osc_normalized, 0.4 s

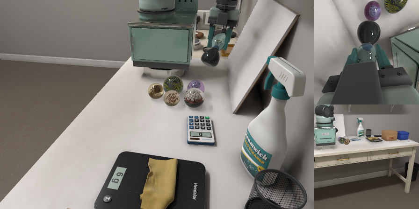R 122 223 174, 5 -8 -100, -15 -99 7, 48. Camera 933 180 425, -82 -19 -54, -22 98 -2

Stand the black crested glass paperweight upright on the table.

[0.257, -0.182, 0.119, 0.051, 0.053, -0.030, 0.19]
